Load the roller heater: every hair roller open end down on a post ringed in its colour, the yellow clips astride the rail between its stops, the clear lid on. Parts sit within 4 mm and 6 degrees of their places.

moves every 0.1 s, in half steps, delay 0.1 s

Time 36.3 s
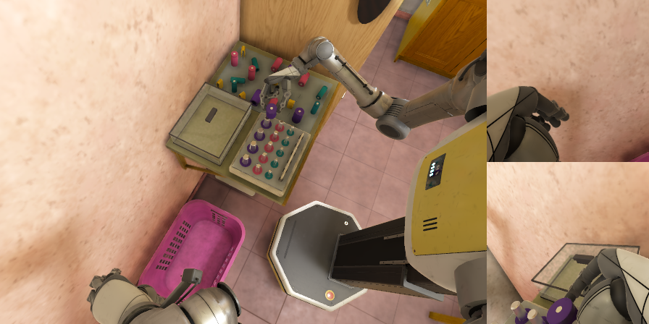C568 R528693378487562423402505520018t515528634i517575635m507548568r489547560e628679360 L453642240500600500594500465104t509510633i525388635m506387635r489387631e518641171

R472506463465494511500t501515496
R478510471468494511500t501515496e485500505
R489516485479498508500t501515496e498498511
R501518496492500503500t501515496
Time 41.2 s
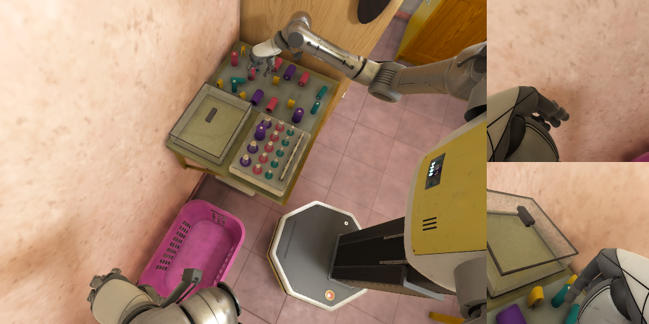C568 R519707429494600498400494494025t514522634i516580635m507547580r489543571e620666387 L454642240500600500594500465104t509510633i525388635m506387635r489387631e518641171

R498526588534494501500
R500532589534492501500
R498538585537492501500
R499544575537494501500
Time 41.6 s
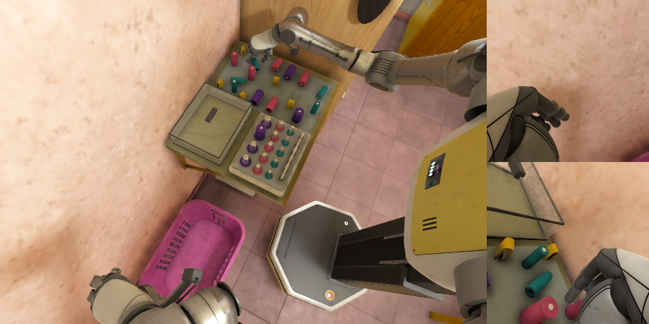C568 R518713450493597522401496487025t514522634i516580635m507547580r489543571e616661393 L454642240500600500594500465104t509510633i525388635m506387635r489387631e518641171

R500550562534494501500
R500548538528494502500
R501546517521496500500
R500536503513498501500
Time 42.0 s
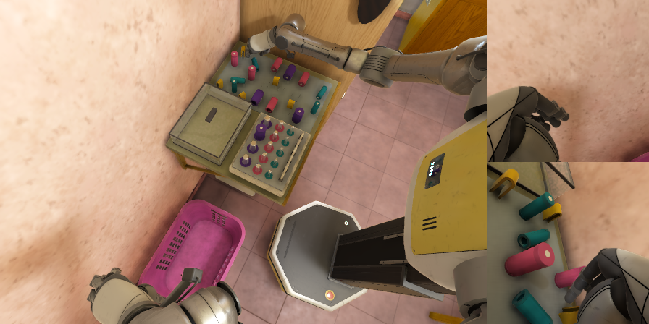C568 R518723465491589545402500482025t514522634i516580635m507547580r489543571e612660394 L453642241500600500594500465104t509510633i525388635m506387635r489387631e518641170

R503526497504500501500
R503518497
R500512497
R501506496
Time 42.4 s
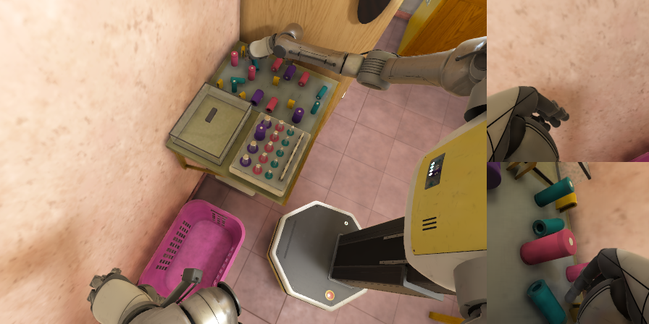C568 R518729466491587549402500481025t514522634i516580635m507547580r489543571e609661393 L454642240500600500594500465104t509510633i525388635m506387635r489387631e518641170

hold
R501498499
hold
Rt500502500i500499500
R501500499t501505500i500496500
R501502499
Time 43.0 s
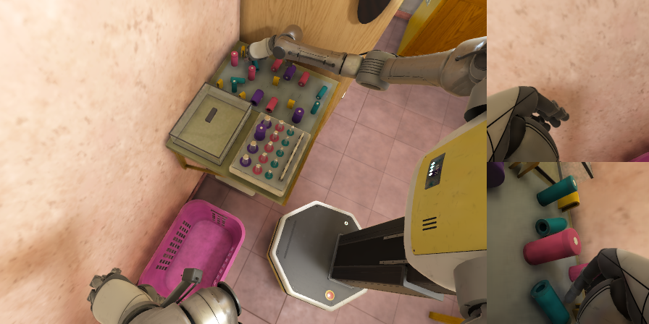C568 R518730466491587549402500481025t514522634i516580635m507547580r489543571e609661392 L454642240500600500594500465104t509510633i525388635m506387635r489387631e518641170

R503502497t501504500i500495500
Rt501504500i500496500
Ri500495500
Rt501504500i500495500
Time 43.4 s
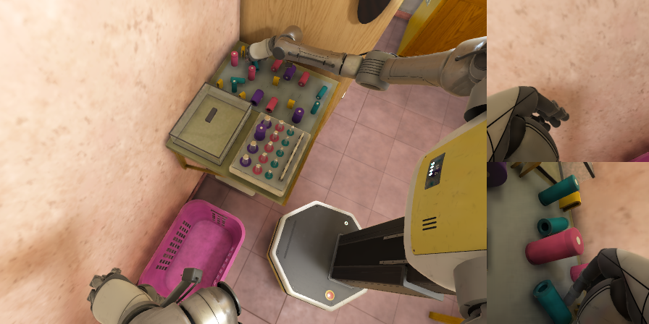C568 R518731466491587549402500481017t515528634i517574635m507547580r489543571e609661392 L454642241500600500594500465104t509510633i525388635m506387635r489387631e518641170

R501500499t501504500i500495500
Ri500495500
Rt501503500i500495500
Rt500501500i500498500
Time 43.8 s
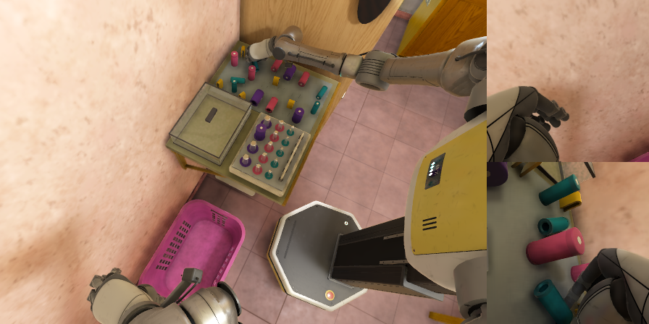C568 R518731466491587549402500481010t515532634i517569636m507547580r489543571e608661392 L454642241500600500594500465104t509510633i525388635m506387635r489387631e518641170

R503496500t501506498i501494498m500500499r500500499
R503494500t501511497i502489496m500500496r500500497
R501490499t501513497i502488496e494504495
R503482497t501513497m500500497r500500497e497504494
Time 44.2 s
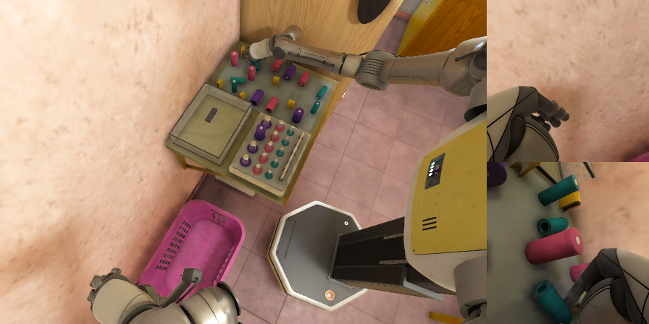C568 R518731466491587549402500481008t516532634i517567635m507547577r489543569e609661392 L454642241500600500594500465104t509510633i525388635m506387635r489387631e518641170

R503470497504502501500t501513497m500500497r500500497e508506494
R504456493510502501500t501513496m500500497r500500497
R506438479514502502500t501513496m500500497r500500497
R513424465520502502500t501512496m500500497r500501497
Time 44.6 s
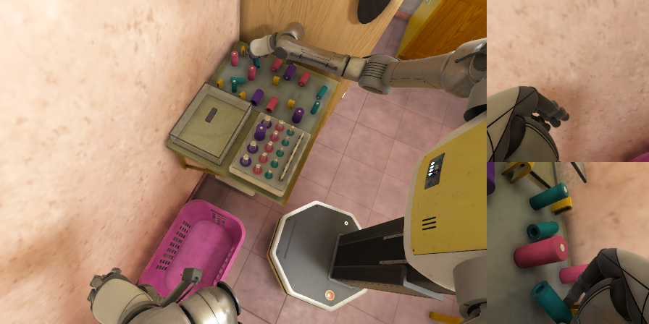C568 R518723465491584553402500482008t516533634i517567635m507547573r489544566e612663390 L453642241500600500594500465104t509510633i525388635m506387635r489387631e518641171

R519422447524502503500t501512497m500500497r500501497
R524426432526502505500t501512497m500500497r500501497
R528438420526504505500t501512497m500500497e537546418
R532450412526504502500t501512497m500501498r500501498e533546405
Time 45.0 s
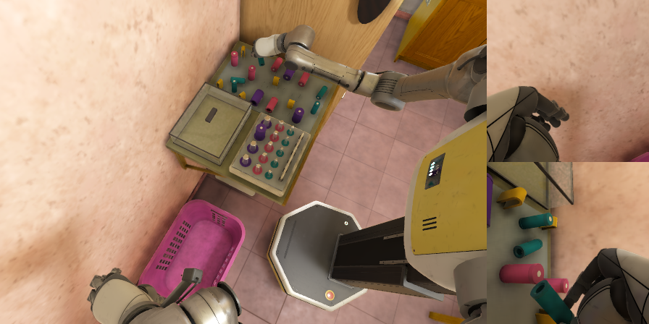C568 R522707453490573567401501484008t516533634i517567635m507548570r489545562e623671380 L454642240500600500594500465104t509510633i525388635m506387635r489387631e518641170

R533460408526504502500t501512497r500502499
R533466405527504503500t501512497
R535472402527504503500
R537478404527504503500e544516405
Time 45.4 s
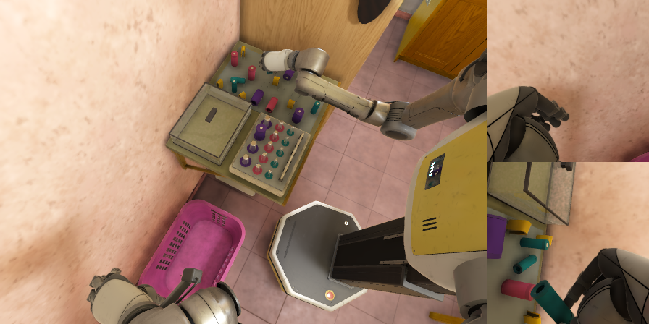C568 R529697434490559580401502487008t516533634i517567635m507548568r489547560e631679359 L453642240500600500594500465104t509510633i525388635m506387635r489387631e518641171

R535484402527502503500e556504427
R535490399526502502500e561498434
R537494398524504503500e558494437
R535496399526502505500e558490445
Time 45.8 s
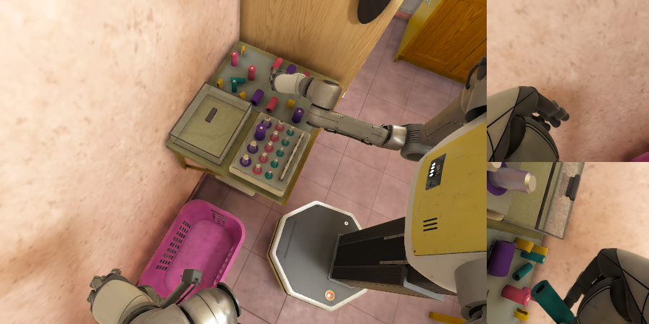C568 R537693412492542590401502490008t516533634i517567635m507548568r489547560e643681341 L454642240500600500594500465104t509510633i525388635m506387635r489387631e518641171

R535500399527502503500e559486459
R534504401527502503500e558482488
R534508404527502503500e550482513
R534512409526502502500e538486521
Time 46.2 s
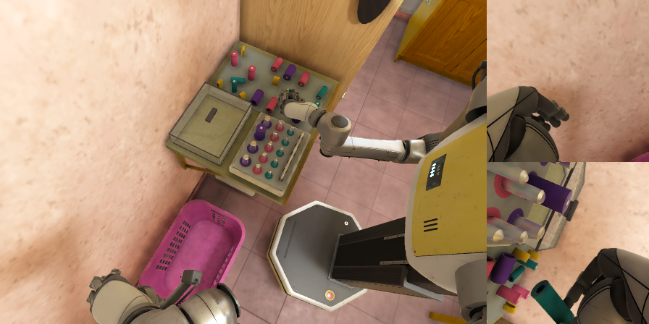C568 R545692391493524597400501493008t516533634i517567635m507548568r489547560e657678332 L453642240500600500594500465104t509510633i525388635m506387635r489387631e518641171

R528516428523502502500e522492512
R520516448520502502500
R511520470514502502500
R505520488507500501500
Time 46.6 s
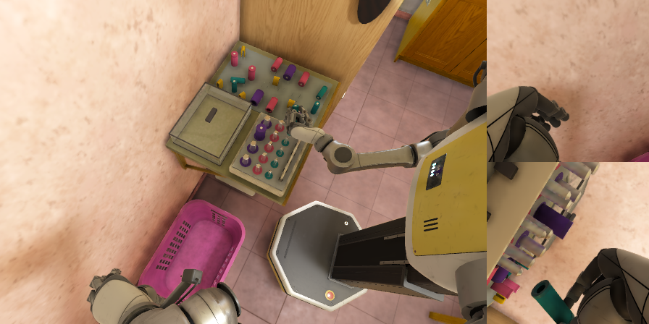C568 R550694377494507600400500494008t516533634i517567635m507548568r489547560e662676334 L453642240500600500594500465104t509510633i525388635m506387635r489387631e518641171

R503514497
hold
R503500503500500500500
hold
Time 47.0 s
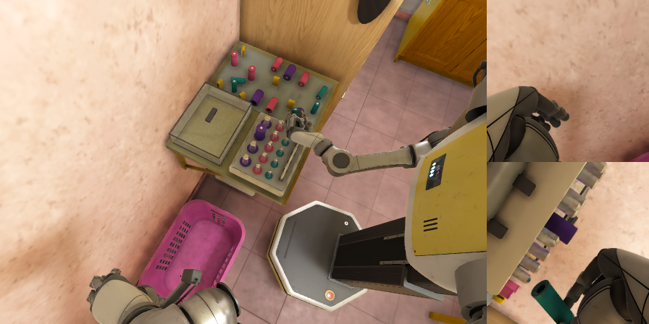C568 R550697376494505600400500494008t516533634i517567635m507548568r489547560e662676335 L453642240500600500594500465104t509510633i525388635m506387635r489387631e518641171

hold
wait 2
R503502503
hold
hold
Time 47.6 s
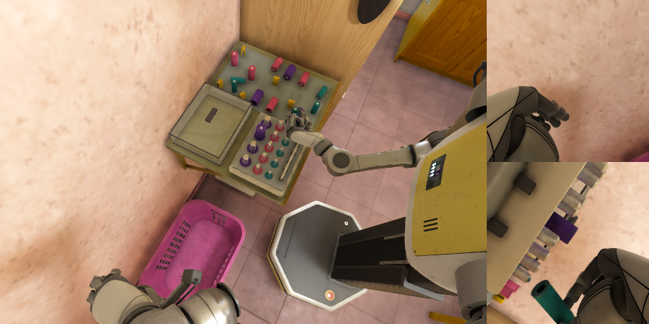C568 R550697376494505600400500494008t516533634i517567635m507548568r489547560e662676335 L453642240500600500594500465104t509510633i525388635m506387635r489387631e518641171

R503498500
hold
R503500500500500503500
R501504501500498506500
R503512503
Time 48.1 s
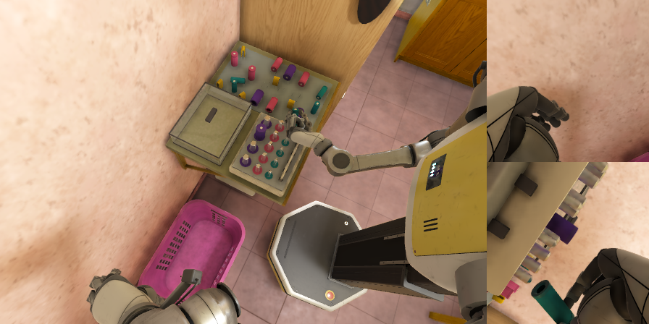C568 R550697376494505600400499494008t516533634i517567635m507548568r489547560e662676335 L453642240500600500594500465104t509510633i525388635m506387635r489387631e518641171

R504520501
R504516496
R502504489499500501500
R503498481
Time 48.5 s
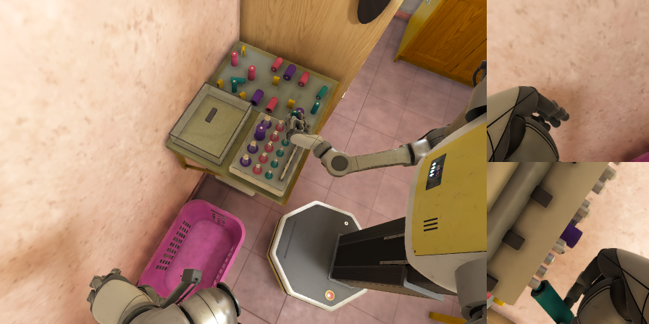C568 R550700375493505600400497493008t516533634i517567635m507548568r489547560e662676337 L453642240500600500594500465104t509510633i525388635m506387635r489387631e518641171

R503498479
R503498479
R505500480
R505506486494500500500
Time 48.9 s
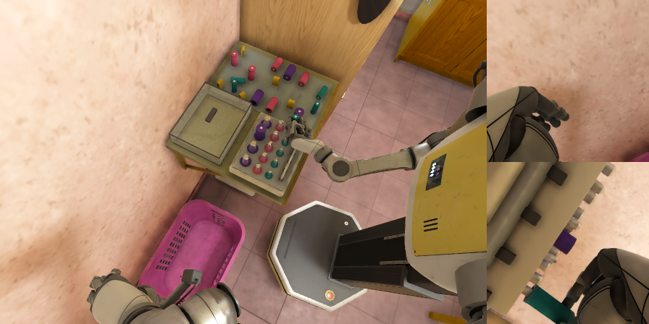C568 R551700371493505600400497493008t516533634i517567635m507548568r489547560e662676334 L453642240500600500594500465104t509510633i525388635m506387635r489387631e518641171

R503514494483500498500
R501518501473500497500e503498508
R503518503467498497500e505498515
R503518503466498499500e507498501
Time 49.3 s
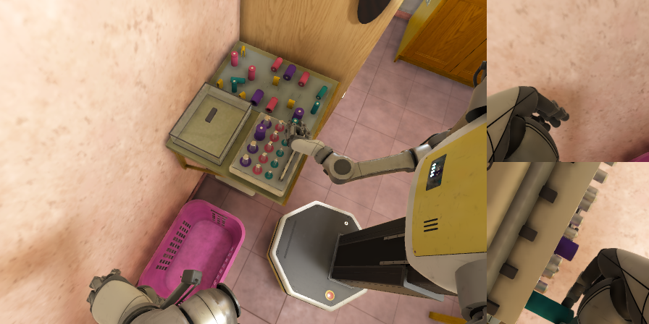C568 R551704369493520598400498494008t516533634i517567635m507548568r489547560e662676333 L453642240500600500594500465104t509510633i525388635m506387635r489387631e518641171

R503516503469500499500
R503514500476500500500
R503512500
hold
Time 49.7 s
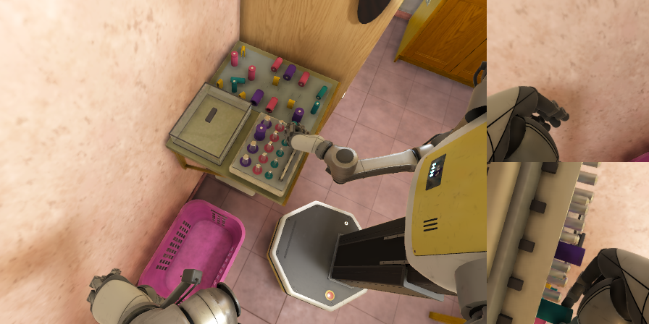C568 R551708369493539592400497494008t516533634i517567635m507548568r489547560e664675333 L453642240500600500594500465104t509510633i525388635m506387635r489387631e518641171

R501502501
hold
hold
hold
R503500500t501506498i500494498
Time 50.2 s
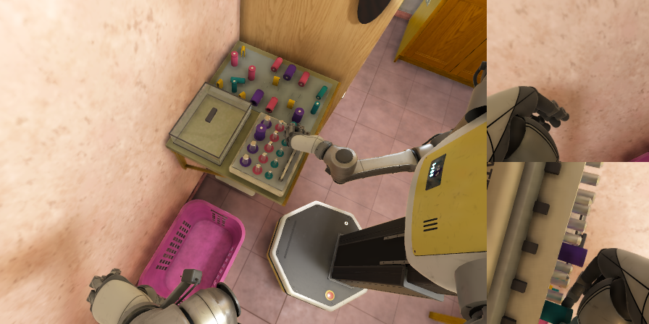C568 R551709369493539592400497494008t516533634i517567635m507548568r489547560e664675333 L453642240500600500594500465104t509510633i525388635m506387635r489387631e518641171

R503502500t500500499i500499500
Rt500499500i500501500
R501498501
R501492501t500499500i500501500
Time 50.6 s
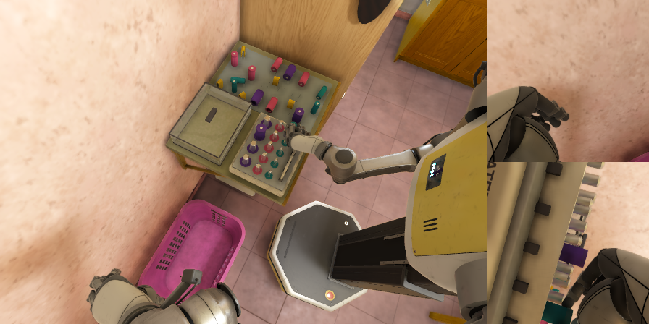C568 R551710369493539592400497494011t515531634i517569635m507548568r489547560e664675333 L453642240500600500594500465104t509510633i525388635m506387635r489387631e518641171

R503484503i500501500
R500474506496500499500t499496500i500505500m500500501
R491470513490498499500t499494500i500507500m500501504r500498505
R470474535483498498500m500500506r500497507
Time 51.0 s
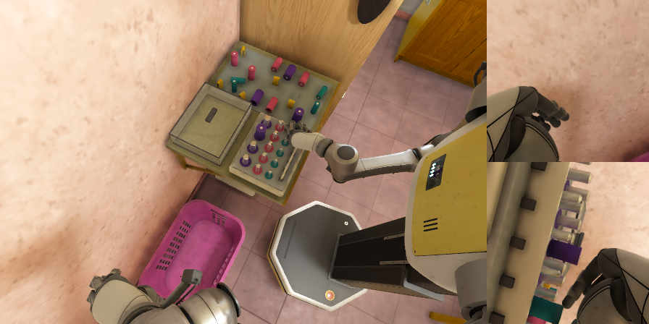C568 R550706370493541591400497493015t515529634i517572635m507549569r489547561e664675332 L453642240500600500594500465104t509510633i525388635m506387635r489387631e518641171

R450480557477498498500m500500506r500497507e448518536
R436484569473498497500i499501500m500499506r500499505e432520560
R431488575473498497500m500499505r500500504e424516574
R431492575473496497500m500500502
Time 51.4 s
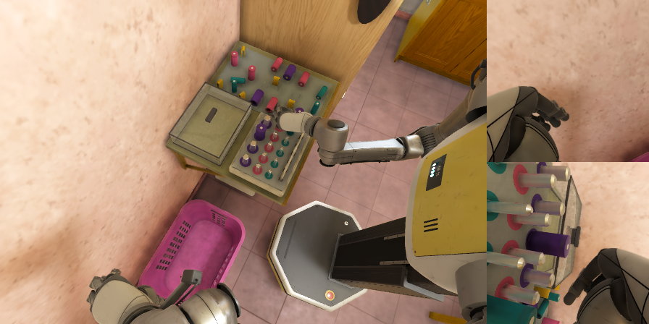C568 R538702383493557582400498492021t514525634i516576635m507548577r489543569e654679339 L453642240500600500594500465104t509510633i525388635m506387635r489387631e518641171

R434494575473496497500m500500502
R433498577473498497500
R431502575473498497500
R432504574473498497500
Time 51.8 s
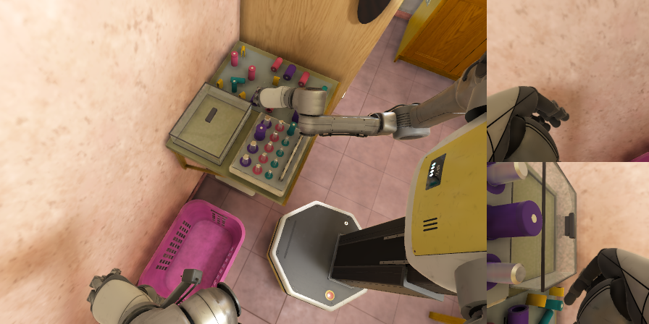C568 R522703399493572569400499490021t514525634i516577635m507548579r489544571e638679358 L454642240500600500594500465104t509510633i525388635m506387635r489387631e518641171

R434508575473498497500
R433512577473496497500
R435518574473496497500
R441526568474498498500
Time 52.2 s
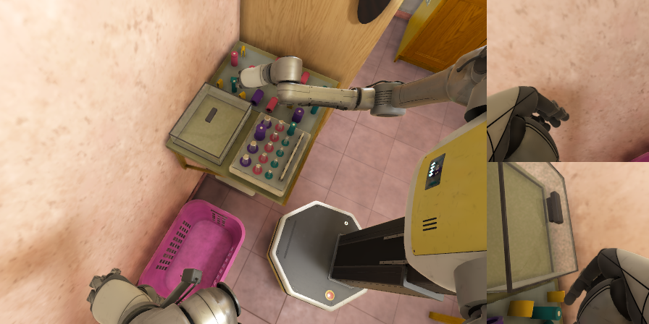C568 R507706415494584554401501488021t514525634i516577635m507548579r489544571e621674375 L453642240500600500594500465104t509510633i525388635m506387635r489387631e518641171

R449534562474498498500
R465536544479498500500
R480536525484498499500
R492532512489498500500
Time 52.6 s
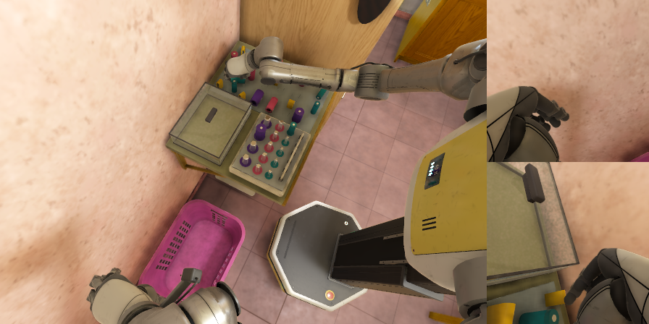C568 R497714426495592538401501487021t514525634i516577635m507548579r489544571e607666385 L453642241500600500594500465104t509510633i525388635m506387635r489387631e518641170

R500524506493500499500
R501518501497500500500
R501514499
hold
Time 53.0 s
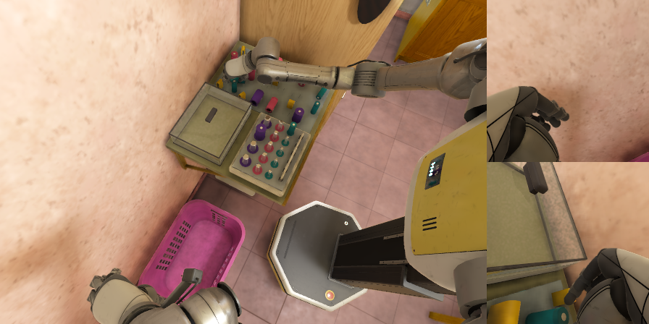C568 R496719427496594534401500486021t514525634i516577635m507548579r489544571e604665386 L454642240500600500594500465104t509510633i525388635m506387635r489387631e518641170

hold
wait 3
R503498497
hold
hold
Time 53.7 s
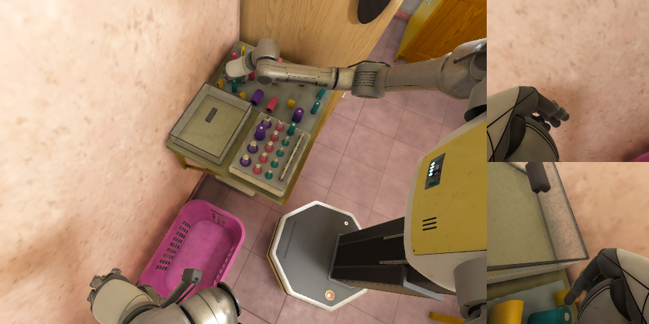C568 R496720427495594534401500486021t514525634i516577635m507548579r489544571e604665386 L453642240500600500594500465104t509510633i525388635m506387635r489387631e518641170

hold
R501500501t500503500i500496500
R501502501t501504500i500495500
Ri500494500
R501500499t500503500i500494500
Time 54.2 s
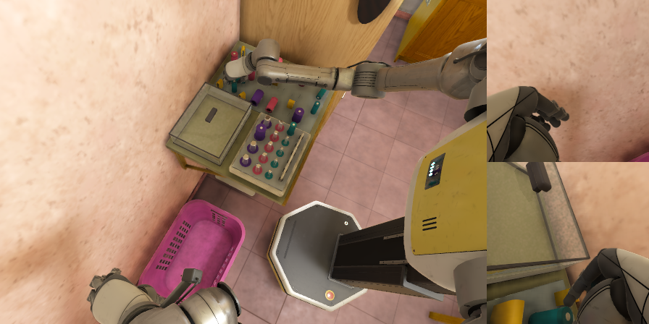C568 R496720427495594534401500486016t515528634i516573636m507548579r489544571e604665386 L453642240500600500594500465104t509510633i525388635m506387635r489387631e518641170

R503500500t500503501i500494500
Ri501494500m499499501
Rt501504500i501494500
Ri500496499
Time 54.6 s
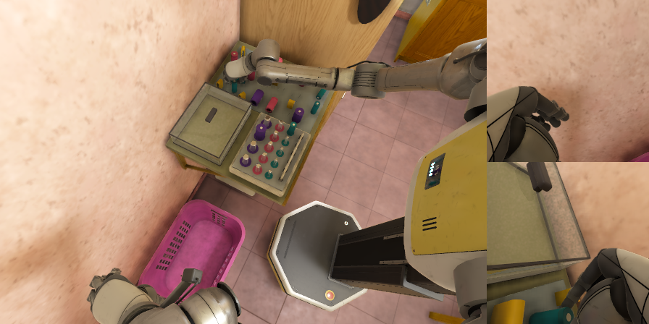C568 R496720427495594534401500486011t515530635i517567636m507547580r489544571e604665386 L453642240500600500594500465104t509510633i525388635m506387635r489387631e518641170

R503492500t501509497i501493497m500500498r500500498
R501484499t501513496i502488495m501500496r500500497
R501470499t501514496i502488496r500500497
R503456494t501513496i502488496m500500497r500500497
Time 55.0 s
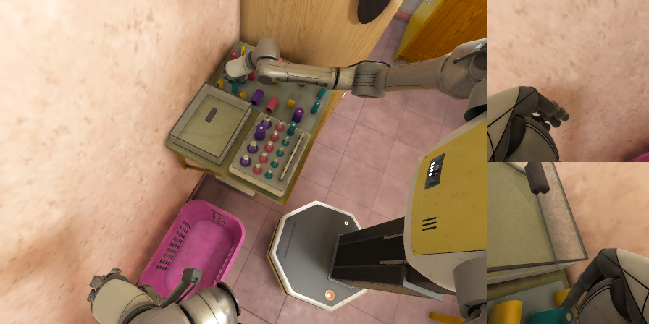C568 R496718427495594534401500486009t515531634i517565635m507547578r489544569e604665386 L453642240500600500594500465104t509510633i525388635m506387635r489387631e518641170

R508440483500502500500t501513496m500500497r500500497
R511426467t501513497m500500497r500500497
R518424448500502500500t501513497m500500497r500501497
R524432432t501513497m500500497r500501497
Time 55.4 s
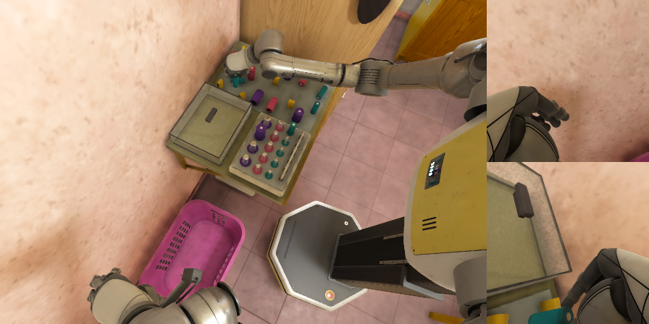C568 R497705422495594534401500487008t515531634i517565635m507547574r489544565e607664388 L453642240500600500594500465104t509510633i525388635m506387635r489387631e518641170

R528444420499502499500
R529454412499502499500t501513496m500500497r500501498
R530464408500502500500
R533472405t501513496m500501497r500501498
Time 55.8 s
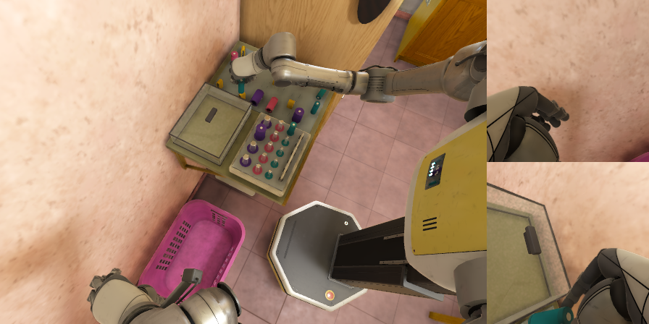C568 R503693404496594534401500489008t515532634i517566635m507547570r489545562e612668384 L454642240500600500594500465104t509510633i525388635m506387635r489387631e518641170

R531478404499502499500
R531484404
R533488402499502499500e503528443
R534492401e504528439
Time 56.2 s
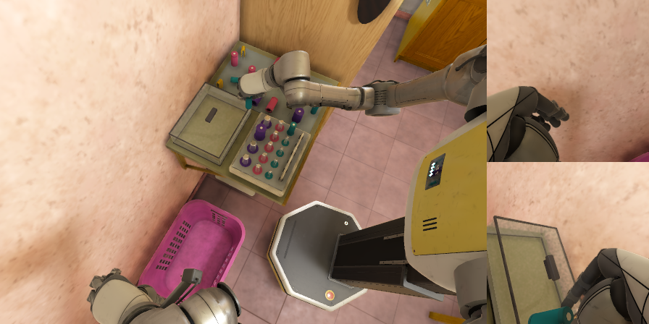C568 R510689383496594534401500490009t515532634i517566635m507548568r489546560e616673375 L453642240500600500594500465104t509510633i525388635m506387635r489387631e518641171

R534494401499502499500e505524442
R534498401e507520442
R534500401500502500500e507518439
R533502402e507516439
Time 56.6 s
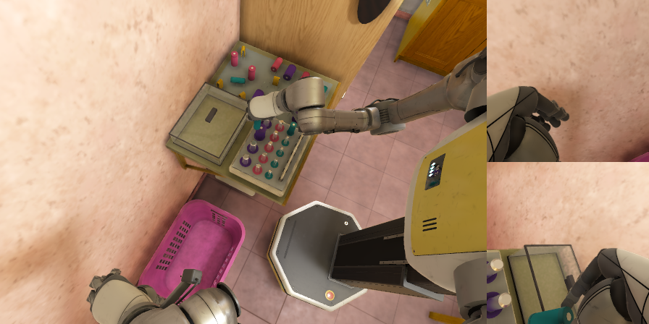C568 R517688362497594534400500491009t515532634i517565635m507548568r489546560e619679361 L453642240500600500594500465104t509510633i525388635m506387635r489387631e518641171

R533506402499502499500e508514444
R533508405e506506473
R531510409500502500500e505502483
R530512417e498500493
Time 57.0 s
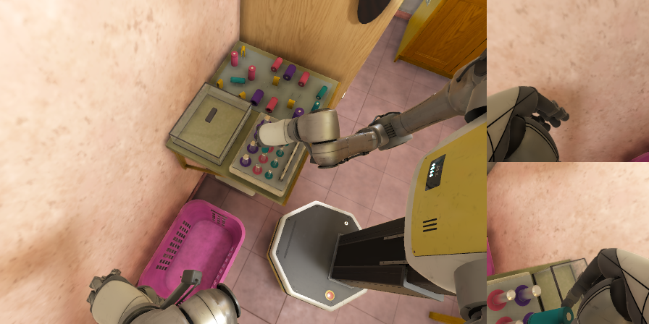C568 R523689340497594534400499493009t515532634i517566635m507548568r489546560e621682351 L453642240500600500594500465104t509510633i525388635m506387635r489387631e518641171

R525514434499502499500e495500493
R519514452
R512516473
R507518490499500499500
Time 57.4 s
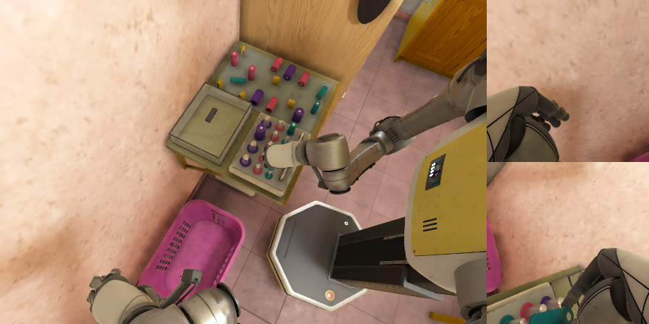C568 R528692327498594534400500494009t515532634i517566635m507548568r489546560e623682348 L453642240500600500594500465104t509510633i525388635m506387635r489387631e518641171

R503512500
hold
hold
hold
hold
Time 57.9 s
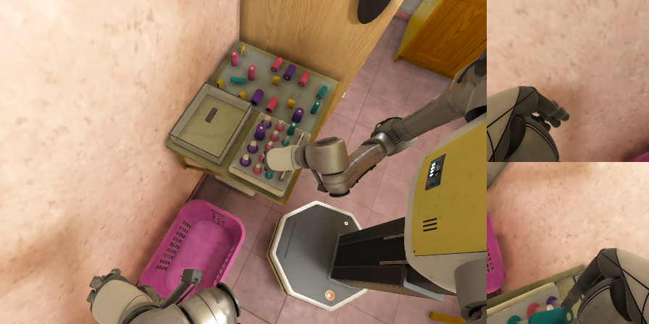C568 R528694326498594534400500494009t515532634i517566635m507548568r489546560e624682347 L453642240500600500594500465104t509510633i525388635m506387635r489387631e518641171

hold
hold
R502498504
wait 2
R503500500
hold
R504500501501500501500
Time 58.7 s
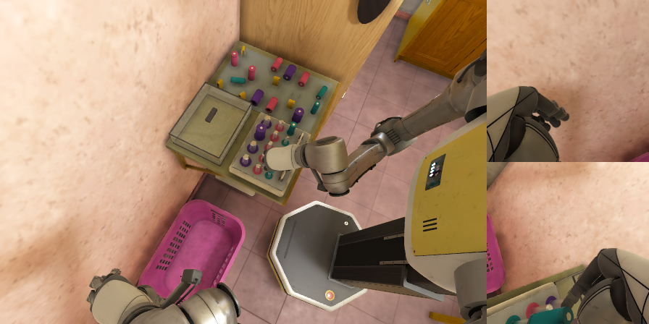C568 R528694326498594534400500494009t515532634i517566635m507548568r489546560e624682347 L453642240500600500594500465104t509510633i525388635m506387635r489387631e518641171

R504504501503500506500
R503512500
R503522500
R501528501
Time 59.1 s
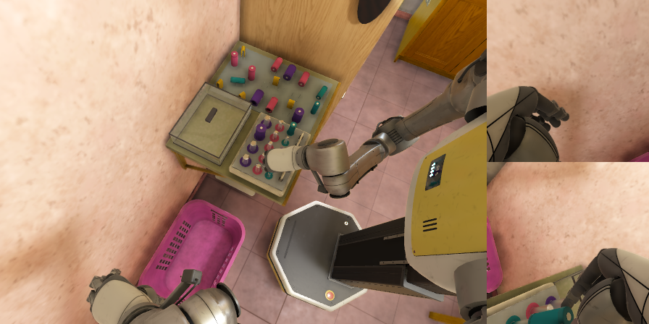C568 R528696326496593535400498495009t515532634i517566635m507548568r489546560e626682348 L453642240500600500594500465104t509510633i525388635m506387635r489387631e518641171

R501528501
R503526503
R504524501
R504524501
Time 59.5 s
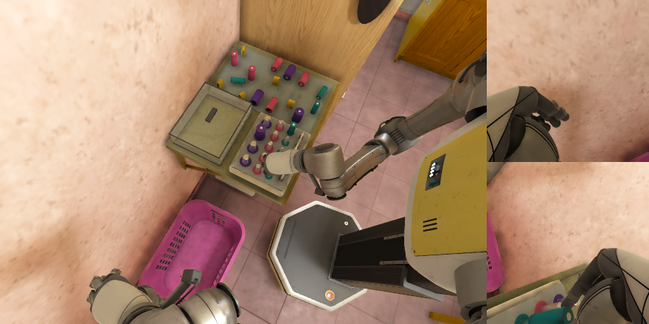C568 R528702327496593535400498495009t515532634i517566635m507548568r489546560e628682348 L453642240500600500594500465104t509510633i525388635m506387635r489387631e518641171

R503522500
R501518501
R501512501
R503506500
